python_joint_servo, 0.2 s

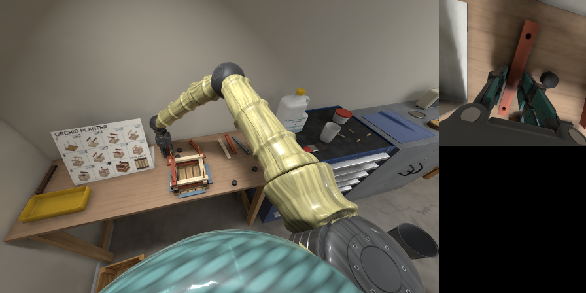R joints 101 12 41 73 120 51 -119, 871 -51 28, 0 0 -100, -27 -96 0, 31. Torso joints 792. Base. Head -27 46. Camera 122 -37 781, 62 -32 -72, -45 -89 0
arm.servo_j([1.760, 0.202, 0.712, 1.272, 2.099, 0.887, -2.071])
arm.gripper.move(0.031)
torso.move(0.792)
base.move(0.000, 0.000, 0.000)
head.move(-0.472, 0.803)

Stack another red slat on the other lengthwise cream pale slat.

arm.servo_j([1.755, 0.202, 0.711, 1.269, 2.095, 0.883, -2.071])
